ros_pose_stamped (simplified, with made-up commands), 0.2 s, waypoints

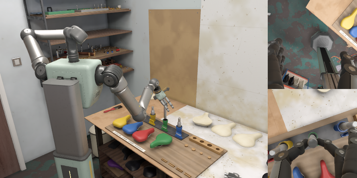R 581 -463 224, 26 -31 -91, -74 -68 2, 14, tips 0 -16 144, 23 85 142, 0 15 146, -23 82 144. L 451 262 537, 0 0 -100, 0 -100 0, 126, tips 0 76 145, 23 -74 147, 0 -74 147, -23 -74 147. Base. Camera -1139 -769 1059, 88 29 -36, 29 -95 -5
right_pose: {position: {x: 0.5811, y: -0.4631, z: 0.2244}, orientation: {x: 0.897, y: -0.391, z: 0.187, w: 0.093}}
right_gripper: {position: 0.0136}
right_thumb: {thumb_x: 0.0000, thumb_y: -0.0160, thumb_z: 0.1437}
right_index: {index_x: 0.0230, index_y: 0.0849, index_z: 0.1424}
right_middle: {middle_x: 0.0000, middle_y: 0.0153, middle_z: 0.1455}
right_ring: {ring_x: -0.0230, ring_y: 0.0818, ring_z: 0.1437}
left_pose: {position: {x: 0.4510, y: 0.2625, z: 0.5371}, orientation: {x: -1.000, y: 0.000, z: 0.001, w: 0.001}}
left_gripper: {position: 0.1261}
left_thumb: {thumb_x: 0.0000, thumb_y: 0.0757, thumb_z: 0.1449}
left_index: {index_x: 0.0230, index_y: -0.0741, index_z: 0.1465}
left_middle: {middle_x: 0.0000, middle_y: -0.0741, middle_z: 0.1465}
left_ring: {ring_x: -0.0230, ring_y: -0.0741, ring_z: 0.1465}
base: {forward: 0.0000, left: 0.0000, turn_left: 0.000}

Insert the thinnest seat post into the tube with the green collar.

right_pose: {position: {x: 0.5808, y: -0.4648, z: 0.2214}, orientation: {x: 0.895, y: -0.394, z: 0.185, w: 0.098}}
right_gripper: {position: 0.0005}
right_thumb: {thumb_x: 0.0000, thumb_y: 0.0096, thumb_z: 0.1309}
right_index: {index_x: 0.0230, index_y: 0.0848, index_z: 0.1425}
right_middle: {middle_x: 0.0000, middle_y: -0.0215, middle_z: 0.1226}
right_ring: {ring_x: -0.0230, ring_y: 0.0814, ring_z: 0.1439}
left_pose: {position: {x: 0.4509, y: 0.2626, z: 0.5371}, orientation: {x: -1.000, y: 0.000, z: 0.001, w: 0.001}}
base: {forward: -0.0002, left: 0.0001, turn_left: 0.000}
